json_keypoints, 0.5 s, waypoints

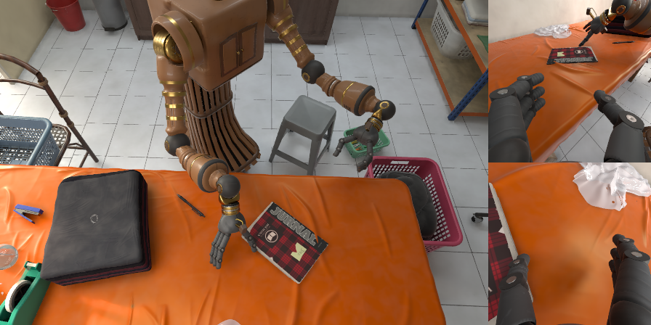R 690 -506 842, 61 -44 -66, -28 -90 34, 126, tips 0 -75 145, 23 74 147, 0 74 147, -23 74 147. L 729 21 916, 12 -93 -34, -99 -8 -13, 79, tips 0 49 145, 23 -48 147, 0 -48 147, -23 -48 147. Camera 928 -683 1878, -39 36 -84, 68 74 0
{"right": {"points": [617.7, -453.1, 920.9, 711.1, -440.6, 816.7, 669.8, -571.6, 866.3], "thumb": [0.0, -75.4, 144.8], "index": [23.0, 73.7, 146.7], "middle": [0.0, 73.7, 146.7], "ring": [-23.0, 73.7, 146.7]}, "left": {"points": [715.4, 133.3, 957.4, 680.1, 17.5, 910.2, 778.4, 25.2, 922.7], "thumb": [0.0, 49.1, 145.3], "index": [23.0, -48.1, 146.9], "middle": [0.0, -48.1, 146.9], "ring": [-23.0, -48.1, 146.9]}}

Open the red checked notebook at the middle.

{"right": {"points": [593.6, -384.2, 920.6, 685.3, -362.8, 816.3, 656.1, -497.3, 865.4], "thumb": [0.0, -76.7, 144.2], "index": [23.0, 73.6, 146.8], "middle": [0.0, 73.6, 146.8], "ring": [-23.0, 73.6, 146.8]}, "left": {"points": [714.7, 133.0, 957.6, 679.8, 17.0, 910.5, 778.9, 25.5, 922.4], "thumb": [0.0, 49.5, 145.3], "index": [23.0, -48.4, 146.9], "middle": [0.0, -48.4, 146.9], "ring": [-23.0, -48.4, 146.9]}}
